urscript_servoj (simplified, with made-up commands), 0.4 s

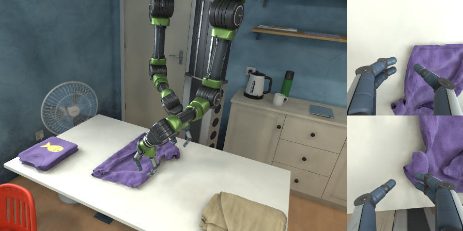R joints -63 -6 94 33 -63 123, 207 155 102, 0 0 -100, 36 -93 0, 40, tips 0 -29 145, 12 27 146, -12 28 146. L joints 10 1 86 40 -79 98, 487 230 98, 1 -1 -100, 40 -92 1, 36, tips 0 27 145, 12 -26 146, -12 -26 147. Torso joints 791. Base. Camera 1039 950 798, -63 -65 -42, -74 67 7
right: servoj([-1.0957, -0.1078, 1.6422, 0.5771, -1.0971, 2.1397])
right: rq_move(175)
right: set_thumb([0.000, -0.029, 0.145])
right: set_index([0.012, 0.027, 0.146])
right: set_middle([-0.012, 0.028, 0.146])
left: servoj([0.1730, 0.0220, 1.4941, 0.6908, -1.3766, 1.7136])
left: rq_move(183)
left: set_thumb([0.000, 0.027, 0.145])
left: set_index([0.012, -0.026, 0.146])
left: set_middle([-0.012, -0.026, 0.147])
set_torso([0.791])
set_base([0.000, 0.000, 0.0000])

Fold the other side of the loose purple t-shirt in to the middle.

right: servoj([-1.1049, -0.0992, 1.6333, 0.5706, -1.0932, 2.1491])
right: set_index([0.012, 0.028, 0.146])
right: set_middle([-0.012, 0.027, 0.146])
left: servoj([0.1841, 0.0205, 1.4943, 0.6950, -1.3831, 1.7034])
left: rq_move(182)
left: set_thumb([0.000, 0.026, 0.145])
left: set_middle([-0.012, -0.025, 0.147])
set_base([0.002, -0.004, -0.0011])
